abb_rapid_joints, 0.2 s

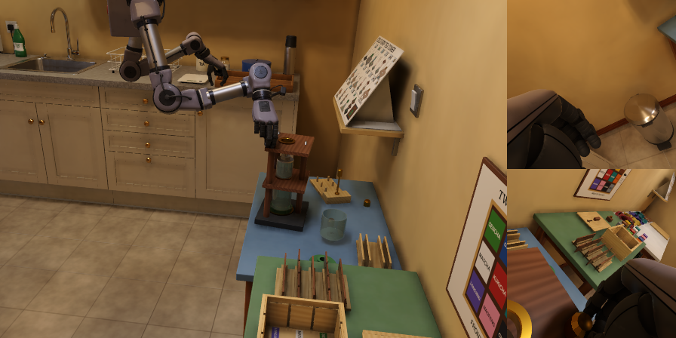R joints 7 22 98 -15 -102 83, 425 -502 303, 1 0 -100, 3 -100 0, 1, tips 10 41 121, 22 62 125, 5 51 121, -12 43 56, -28 40 51. L joints -20 2 139 0 -80 -1, 345 284 320, 2 5 -100, -100 2 -2, 31, tips 15 -24 125, 23 -70 125, 5 -69 125, -11 -40 66, -27 -37 59. Torso joints 700. Base. Camera 100 -1790 792, 19 89 -40, 98 -19 5
T_ROB_R: MoveAbsJ [6.9,22.2,98.4,-15.3,-102.2,82.8], vmax, fine, tool0;
T_ROB_R: g_MoveTo 0.6;
T_ROB_R: Set_thumb [9.6,41.2,120.7];
T_ROB_R: Set_index [21.8,62.1,124.7];
T_ROB_R: Set_middle [5.0,51.5,120.8];
T_ROB_R: Set_ring [-11.8,42.6,55.5];
T_ROB_R: Set_little [-27.7,40.0,50.7];
T_ROB_L: MoveAbsJ [-19.9,2.4,138.6,-0.5,-80.3,-0.6], vmax, fine, tool0;
T_ROB_L: g_MoveTo 30.6;
T_ROB_L: Set_thumb [15.0,-23.9,124.7];
T_ROB_L: Set_index [22.5,-69.7,125.4];
T_ROB_L: Set_middle [5.0,-69.3,124.8];
T_ROB_L: Set_ring [-11.3,-40.0,65.8];
T_ROB_L: Set_little [-27.0,-37.4,59.1];
Set_torso [700.1];
Set_base [0.0,0.0,0.0];

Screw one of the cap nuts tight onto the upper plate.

T_ROB_R: MoveAbsJ [13.4,19.0,90.9,-19.5,-109.6,92.2], vmax, fine, tool0;
T_ROB_R: g_MoveTo 1.3;
T_ROB_R: Set_thumb [8.6,37.2,121.7];
T_ROB_R: Set_index [21.8,64.1,124.8];
T_ROB_R: Set_middle [5.0,49.0,119.1];
T_ROB_R: Set_ring [-11.6,42.4,56.0];
T_ROB_R: Set_little [-27.7,40.0,51.9];
T_ROB_L: MoveAbsJ [-19.7,2.6,138.5,-0.2,-80.4,-0.4], vmax, fine, tool0;
T_ROB_L: g_MoveTo 30.8;
T_ROB_L: Set_thumb [15.0,-23.8,124.7];
T_ROB_L: Set_index [22.6,-68.8,125.4];
T_ROB_L: Set_ring [-11.6,-40.6,65.4];
T_ROB_L: Set_little [-27.4,-37.2,58.4];
Set_base [0.1,0.1,0.0];
